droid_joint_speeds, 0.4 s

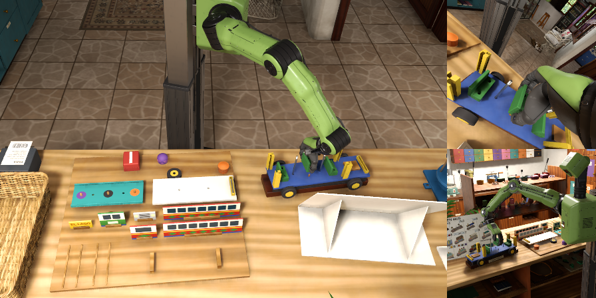R joints -65 137 67 72 29, 454 -412 115, 4 -3 -100, -42 90 -4, 53, tips 15 12 124, 24 80 125, 6 80 125, -10 43 56. Torso joints 726. Base. Camera 350 -1442 1172, -13 69 -72, 97 23 4

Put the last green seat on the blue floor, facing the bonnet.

[0.01, 0.00, -0.01, 0.01, 0.00, 0.60, 0.000, 0.000, 0.000, 0.000, 0.000, 0.000, 0.000, 0.000, 0.000, 0.000, 0.000, 0.000, -0.031, 0.000, 0.000, 0.000]
